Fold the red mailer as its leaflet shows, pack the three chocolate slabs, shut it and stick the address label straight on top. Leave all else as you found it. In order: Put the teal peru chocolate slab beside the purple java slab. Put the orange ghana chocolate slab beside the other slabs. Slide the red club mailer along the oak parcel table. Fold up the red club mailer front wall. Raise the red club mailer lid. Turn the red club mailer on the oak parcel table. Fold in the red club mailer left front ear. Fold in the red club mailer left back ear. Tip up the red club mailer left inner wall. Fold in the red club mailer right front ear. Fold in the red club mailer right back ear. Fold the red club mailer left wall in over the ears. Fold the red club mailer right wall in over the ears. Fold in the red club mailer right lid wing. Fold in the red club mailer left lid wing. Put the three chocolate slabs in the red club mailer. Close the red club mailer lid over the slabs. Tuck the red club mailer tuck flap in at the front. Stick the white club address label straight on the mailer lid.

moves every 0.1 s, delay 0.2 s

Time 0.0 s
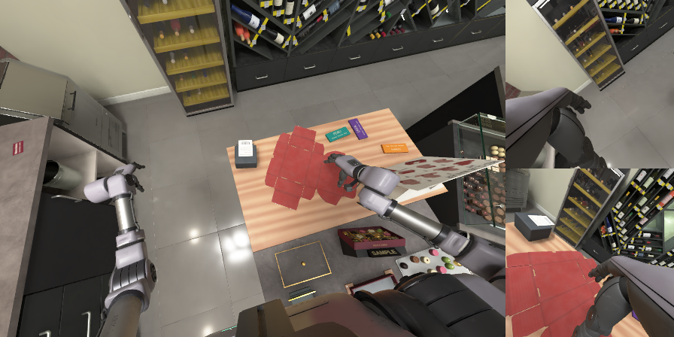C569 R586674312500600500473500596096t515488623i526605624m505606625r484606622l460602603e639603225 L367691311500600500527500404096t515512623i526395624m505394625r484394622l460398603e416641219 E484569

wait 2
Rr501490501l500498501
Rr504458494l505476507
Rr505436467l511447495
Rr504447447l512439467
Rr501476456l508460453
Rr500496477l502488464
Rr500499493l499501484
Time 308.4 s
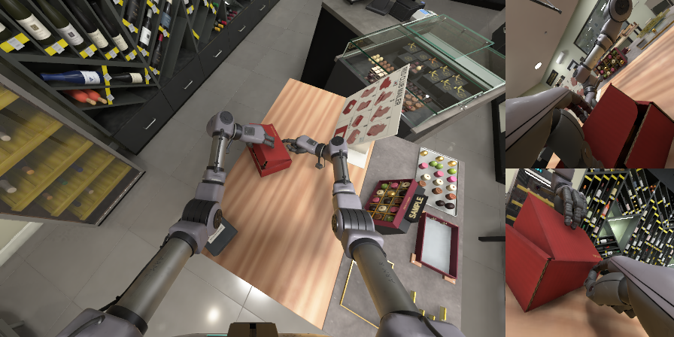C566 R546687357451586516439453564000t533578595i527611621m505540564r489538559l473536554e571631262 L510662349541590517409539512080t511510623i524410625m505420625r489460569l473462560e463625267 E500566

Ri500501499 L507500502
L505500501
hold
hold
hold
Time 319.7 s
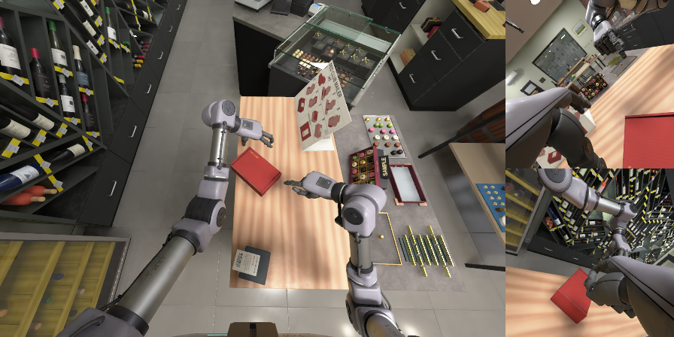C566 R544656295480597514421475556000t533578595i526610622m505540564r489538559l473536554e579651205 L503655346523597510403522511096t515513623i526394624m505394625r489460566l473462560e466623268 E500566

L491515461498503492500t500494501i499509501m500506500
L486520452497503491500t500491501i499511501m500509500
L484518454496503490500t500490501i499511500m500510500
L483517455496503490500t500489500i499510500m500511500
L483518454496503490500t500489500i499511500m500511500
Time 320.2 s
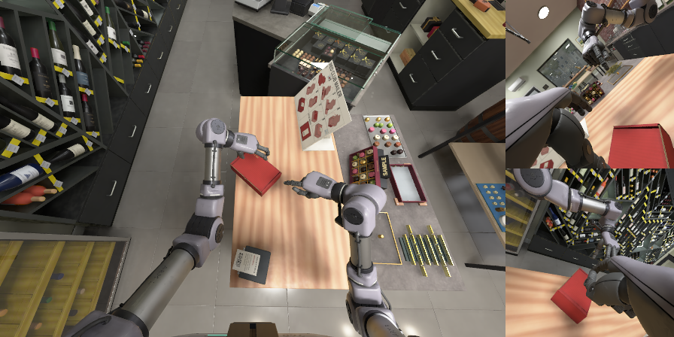C566 R544656295480597514421475556000t533578595i526610622m505540564r489538559l473536554e579651205 L499660331534594506406532513087t515505624i525405626m505401625r489460566l473462560e463634258 E500566

L483519453496503490500t500488500i499511500m500511500
L483518454497502490500t500489500i499511500m500511500
L484517456497502490500t500488500i499511500m500512500
L483518455496503490500t500489500i499511500m500512500
L483518456496503490500t500490500i500505500m500510500
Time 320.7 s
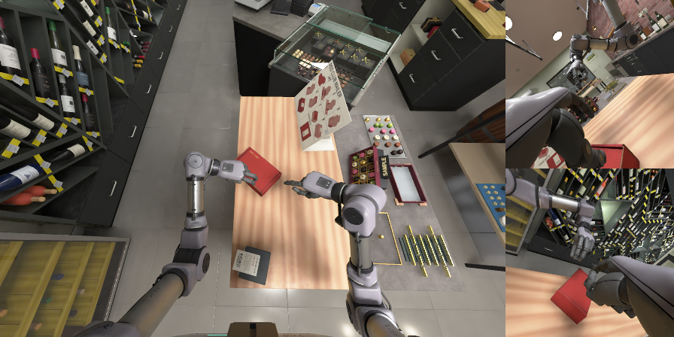C566 R544656295480597514421475556000t533578595i526610622m505540564r489538559l473536554e579651205 L491669306550587500414550515053t515488624i523421626m505418625r489460566l473462560e452649236 E500566

L484517456496503490500t500496500i500504500m500505500
L484518455497502490500t500497500m500503500
L483518455497502490500t500501500m500501500
L483517456496503490500t501492499i500505499m500505499r500500499l500500499
L484518456496503490500t500499500i500501500m500501500r500499500l500501500
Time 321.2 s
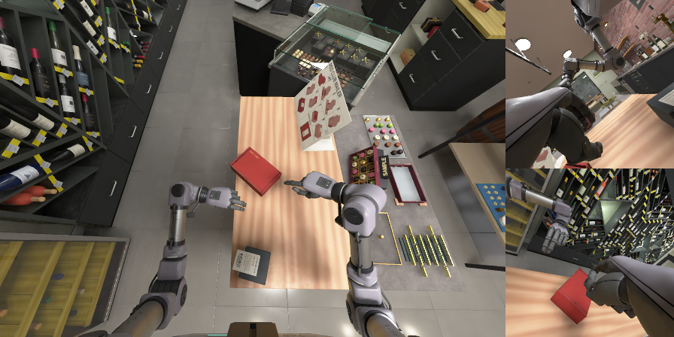C566 R544656295480597514421475556000t533578595i526610622m505540564r489538559l473536554e579651205 L483678281565576493426565515033t515478624i523430626m505430625r489460566l473462560e436654214 E500566

L484518456497502491500t500496499i500501499m500502499
L484518455497502491500t499501500i500498500m500498500l500500501
L484518455497503490500
L484518455496503490500r500501500
L484518455496503490500
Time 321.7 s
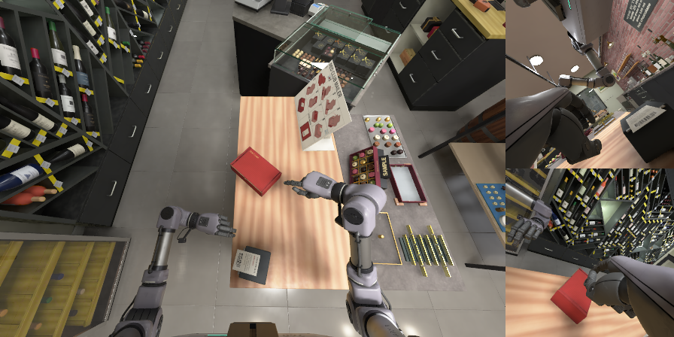C566 R544656295480597514421475556000t533578595i526610622m505540564r489538559l473536554e579651205 L474687257577563485439578514028t515475624i522432625m505432625r489459566l473463560e422652196 E500566

L485516459497503491500
L491510475
hold
L500500500500500500500
hold
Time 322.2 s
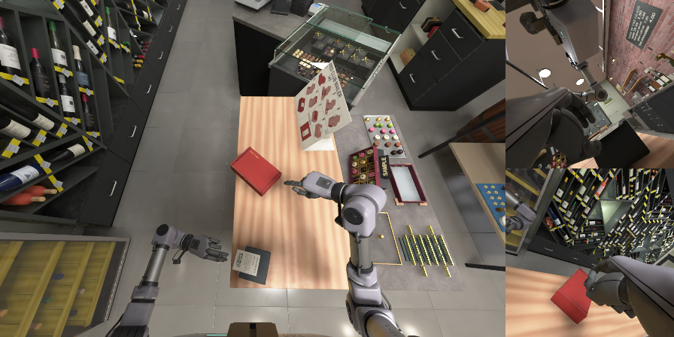C566 R544656295480597514421475556000t533578595i526610622m505540564r489538559l473536554e579651205 L468694238584550480451586512029t515475624i522431625m505431625r489460566l473462560e416649187 E500566

hold
hold
hold
L507506500499500497500
L513512499498500495500
L516512498499500494500
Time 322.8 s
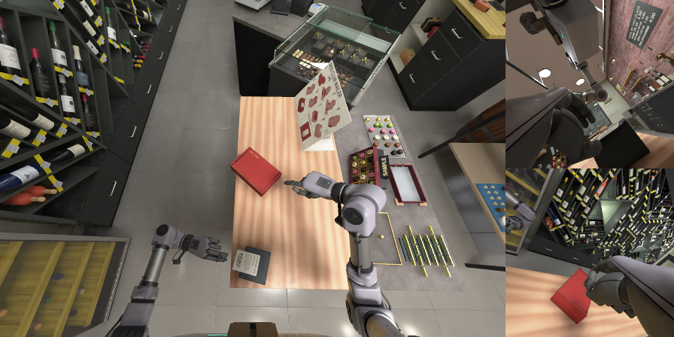C566 R544656295480597514421475556000t533578595i526610622m505540564r489538559l473536554e579651205 L468694238584550480451586512029t515475624i522431625m505431625r489460566l473462560e416649187 E500566

L515510497499500495500
L514506496
L515502497
L515501497
L514500497
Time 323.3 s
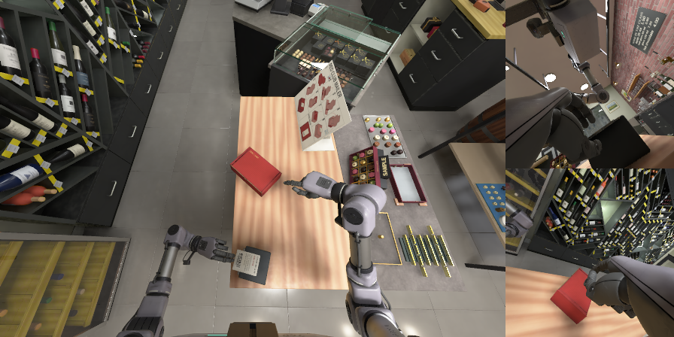C566 R544656295480597514421475556000t533578595i526610622m505540564r489538559l473536554e579651205 L475699236588542479459591510029t515475624i522431625m505431625r489460566l473462560e425652190 E500566

L509500497
hold
hold
hold
Lt500499500m500501500
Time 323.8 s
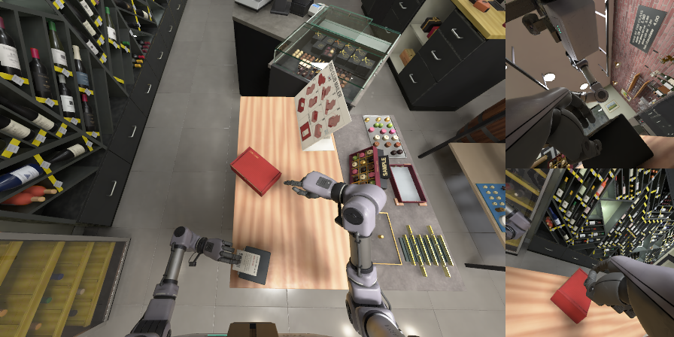C566 R544656295480597514421475556000t533578595i526610622m505540564r489538559l473536554e579651205 L481699235588543479459590510029t515475624i522431625m505431625r489460566l473462560e429652188 E500566

Lt500496500i500504500m500504500
hold
Lt500496500m500504500
Lt500497500i500504500m500504500
Lt500497500i500504500m500504500
Lt500497500m500504500
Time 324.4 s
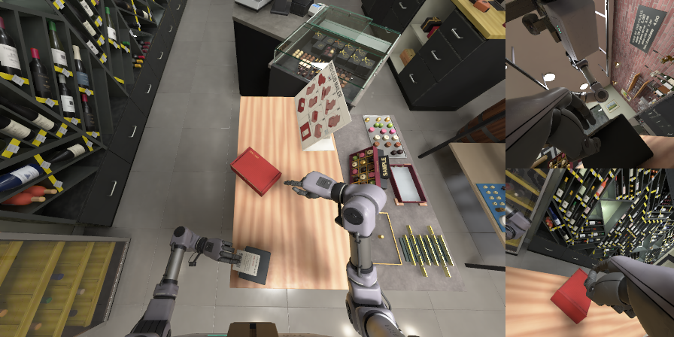C566 R544656295480597514421475556000t533578595i526610622m505540564r489538559l473536554e579651205 L481699235588543479459590510021t515471624i522435625m505435625r489460566l473462560e429652188 E500566

Lt500497500i500504500m500504500
Lt500497500i500504500m500504500
Lt500497500i500504500m500504500
Lt500497500i500504500m500504500
Lt500497500i500504500m500504500
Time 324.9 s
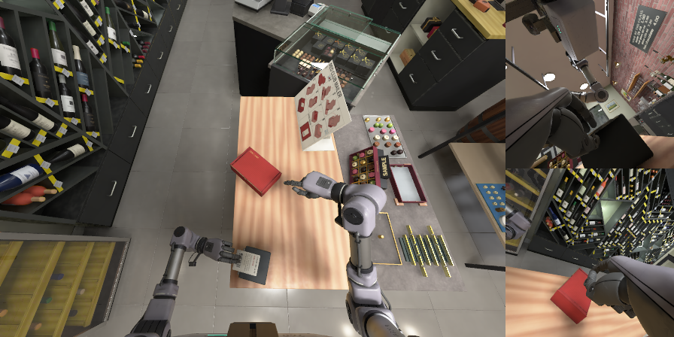C566 R544656295480597514421475556000t533578595i526610622m505540564r489538559l473536554e579651205 L481699235588543479459590510010t515467624i521441625m505441625r489460566l473462560e429652188 E500566

Lt500496500i500504500m500504500
Li500505500m500504500
Lt500496500i500504500m500500501
Lt500498500i500500499m500499500
Lt501495498i500503498m500503498r500500499l500500499
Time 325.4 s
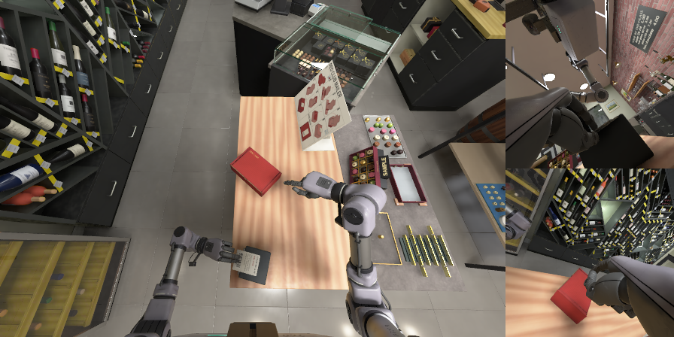C566 R544656295480597514421475556000t533578595i526610622m505540564r489538559l473536554e579651205 L481699235588543479459590510001t515463624i521446626m505446626r489460566l473462560e429652188 E500566

Lt501490497i500505498m500506497r500500497l500500497
Lt502487495i499508497m500508496
Lr500500497
Lr500500497l500500498
Lt501489496l500500498
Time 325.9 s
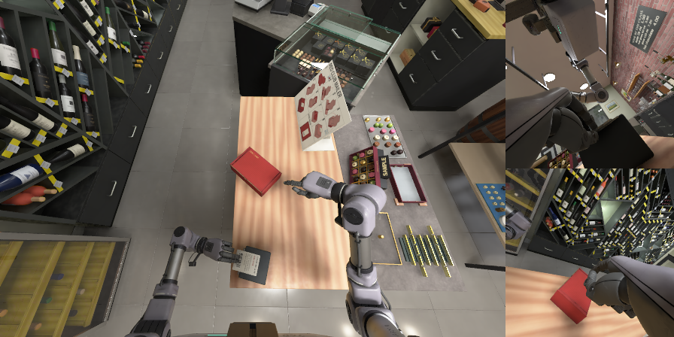C566 R544656295480597514421475556000t533578595i526610622m505540564r489538559l473536554e579651205 L481699235588542479459591510000t515460624i521447625m505446625r489460563l473462557e429652188 E500566

Lr500500497l500500498
Lr500500497l500500498
Ll500500498
Lr500499498l500499498
hold
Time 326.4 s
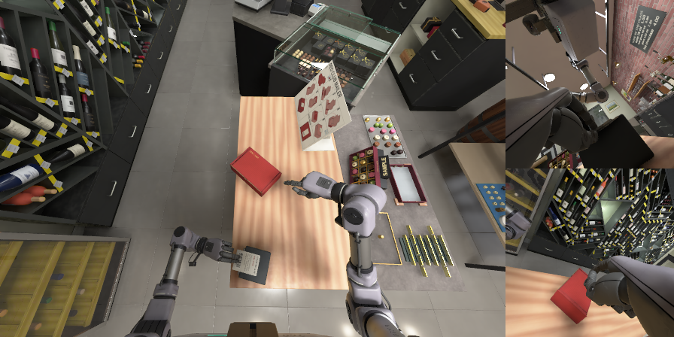C566 R544656295480597514421475556000t533578595i526610622m505540564r489538559l473536554e579651205 L481699235588542479459591510000t515460623i521447625m505446625r489460559l473462555e429652188 E500566

hold
Lr500499499l500499498
hold
hold
Lr500499499l500499499
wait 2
R503514514500499500500 L499495501
R507527527500497499500 L498490501
R507531533500496499500 L496486501
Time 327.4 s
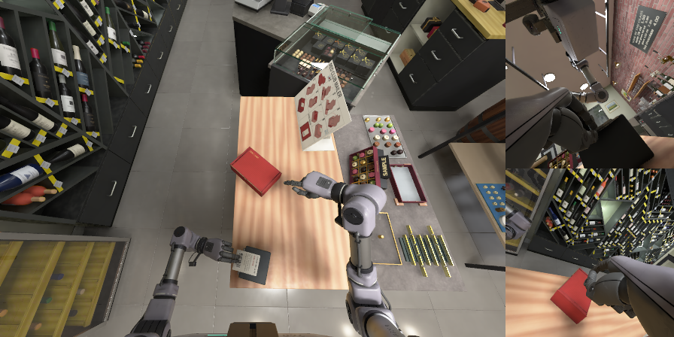C566 R544656295480597514421475556000t533578595i526610622m505540564r489538559l473536554e579651205 L481699235588542479459591510000t515460623i521447625m505446625r488458556l472460551e429652188 E500566

R507532533500496499500 L494482502
R508533533500497499500 L494478501
R509532532500497499500 L495473501
R508532533500497499500 L493467502
R507532533500497498500 L494465506
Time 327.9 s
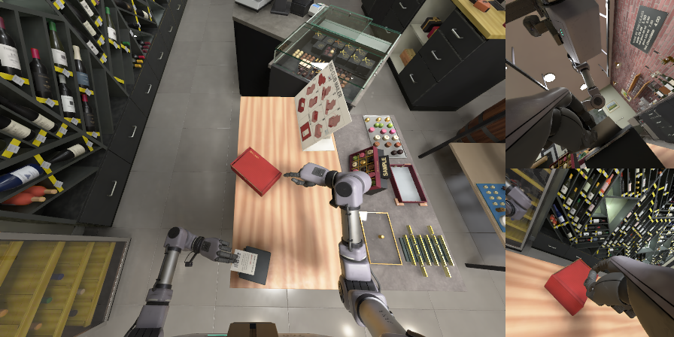C566 R548672311480597512417477551000t533578595i526610622m505540564r489538559l473536554e575651218 L479691236588543479458590510000t515459623i521448625m505448624r488458556l472460551e425651184 E500566

R508533533500497498500 L504473514500497499500
R508530530500497499500 L516484523500494499500
R506518518 L523490534501492498500
L524495542501490499500
R500501500500500499500 L521499547501489500500
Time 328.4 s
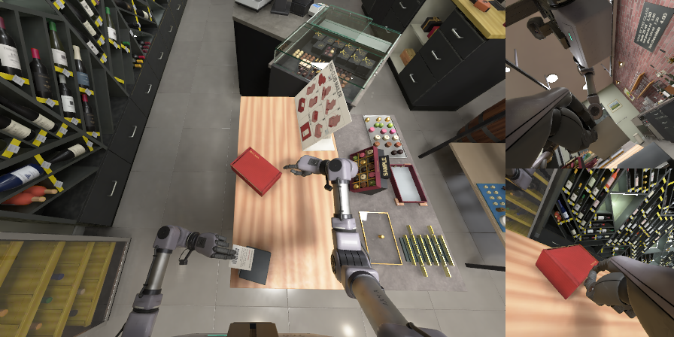C566 R552690329481598509414478546000t533578595i526610622m505540564r489538559l473536554e572647236 L480676242589543483458590508000t515459623i521448625m505448624r488458556l472460551e420649182 E500566

L517501549501488500500
L511504550501487499500
L506509551501486499500
L501514549501485500500
L497516544501486500500
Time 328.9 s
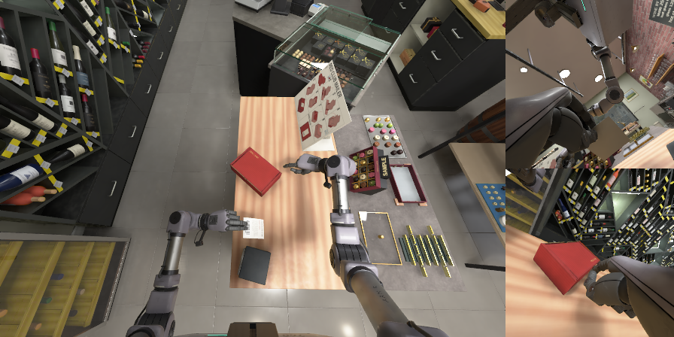C566 R552691330481598510413479545000t533578595i526610622m505540564r489538559l473536554e571647238 L490676267591541501459591501000t515459623i521448625m505448624r488458556l472460551e431654194 E500566

L497511527500491500500
L498504509500496501500
hold
L500501499
B499499502
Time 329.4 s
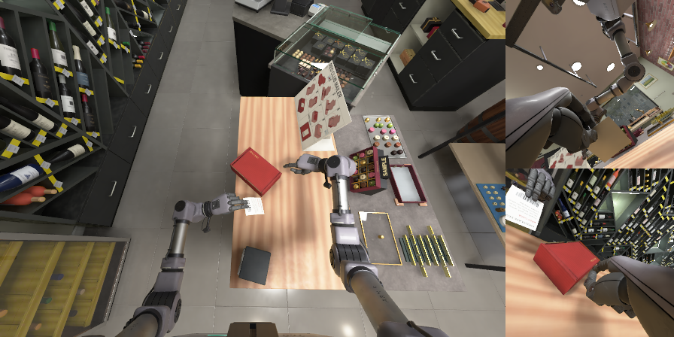C566 R552691330481598510413479545000t533578595i526610622m505540564r489538559l473536554e571647238 L490681286589541518459591494000t515459623i521448625m505448624r488458556l472460551e433655205 E500566

B496495511
B492489526
B488485538
B488485538
R500500499 B492491523
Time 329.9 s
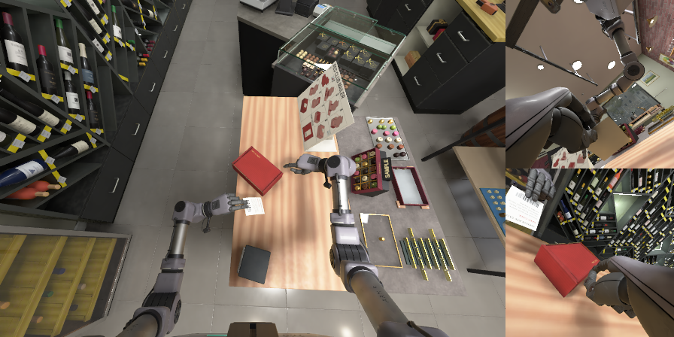C566 R552691330481598510413479545000t533578595i526610622m505540564r489538559l473536554e571647238 L490681286589541519459591494000t515459623i521448625m505448624r488458556l472460551e433655204 E500566

hold
hold
hold
Li499507497m500505498r500499500
hold
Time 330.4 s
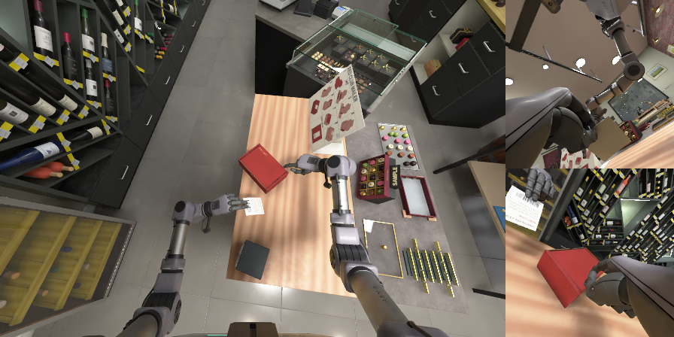C566 R552691330481598510413479545000t533578595i526610622m505540564r489538559l473536554e571647238 L490681286589541519459591494000t515459623i521448625m505448624r488458556l472460551e433655204 E500566

hold
L504498517500492500500
L508495535499485499500
L509487545499482499500
L507482546499483500500
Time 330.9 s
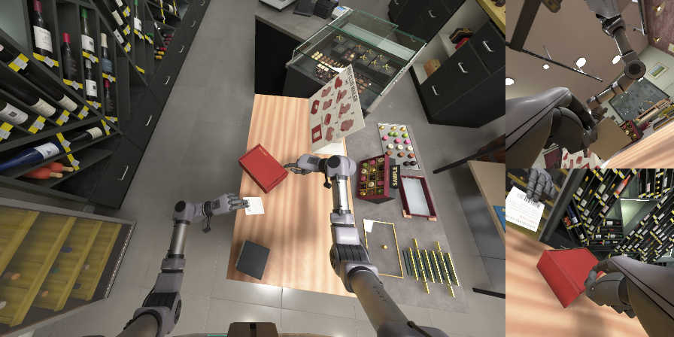C566 R552691330481598509413479545000t533578595i526610622m505540564r489538559l473536554e571647238 L491681289588541522459591493000t515459623i521448625m505448625r488457556l472460551e433655205 E500566

L509483548499484501500
L514488549500485500500
L520496549500486500500
L524503546499488500500
L528509544499490501500
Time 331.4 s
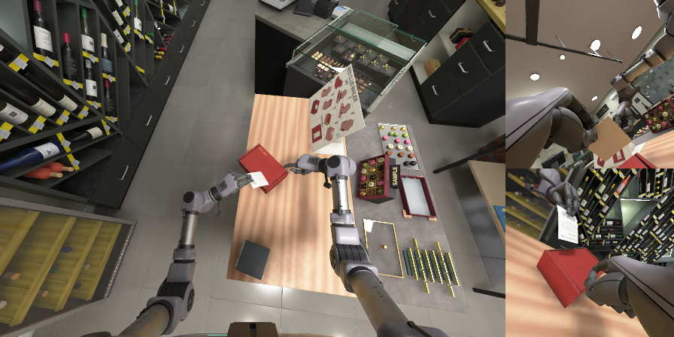C566 R552691330481598510413479545000t533578595i526610622m505540564r489538559l473536554e571647238 L496674315578541547464591479000t515459623i521448625m505448625r488457556l472460551e443655213 E500566

L528512540500492501500
L518509525500495501500
L506503508
L500501499
hold
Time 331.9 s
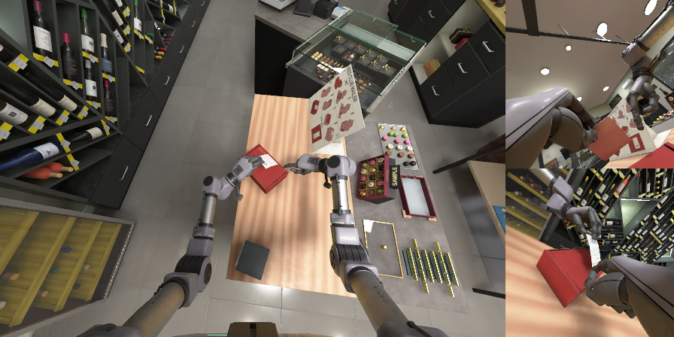C566 R553691330482598510413479545000t533578595i526610622m505540564r489538559l473536554e571647238 L508678336570542558468591473000t515459623i521448625m505448625r488457556l472460551e454651230 E500566

R497500502 L500501501
R482500510 L500508500500499500500
R469500517 L500516500500498500500
R475499514 L499519501500497500500
R492500505 L500517500
